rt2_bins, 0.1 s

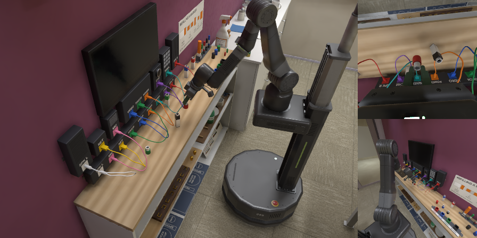R 541 189 134, 42 -8 -91, 18 98 0, 17. Base. Camera 271 1387 1113, 19 -72 -67, -97 -25 0

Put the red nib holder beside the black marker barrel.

0 128 128 119 128 128 128 221 128 128 128
